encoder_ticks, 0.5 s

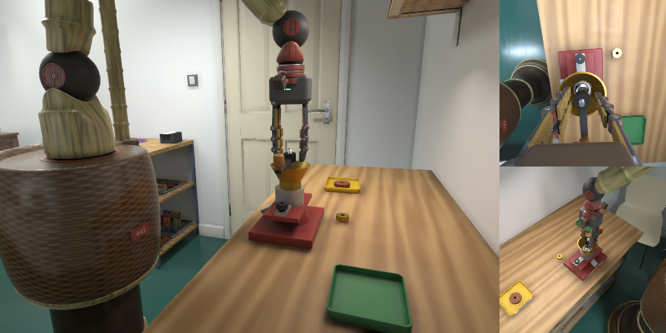R joints -21 8 34 94 0 43 -72, 527 196 201, 0 0 -100, 100 5 0, 45. Torso joints 263. Base. Camera 755 -520 346, -42 88 -23, 91 42 -3
1805,2144,2433,3123,2050,2536,1233,45,263,0,0,2048

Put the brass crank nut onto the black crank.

1803,2121,2402,3115,2049,2597,1258,49,263,0,0,2048
